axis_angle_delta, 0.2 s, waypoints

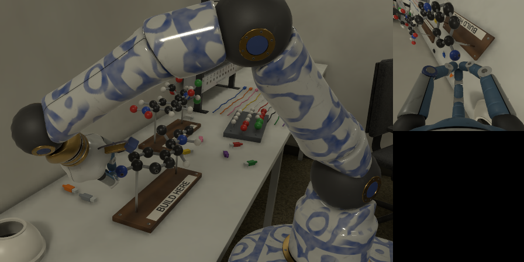R 496 60 932, 8 -77 -63, 5 64 -77, 4, tips 0 -11 146, 8 5 147, -8 5 147. Base. Camera 84 649 1306, 34 -87 -36, -92 -39 7

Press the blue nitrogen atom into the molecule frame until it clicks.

position: 0.2 -0.6 -0.2; rotation: -0.59 0.74 0.31 9.7; gripper: 0.5; thumb: 0.0 0.0 0.1; index: 0.0 0.0 0.0; middle: 0.0 0.1 0.0
base: 0.0 0.0 0.0
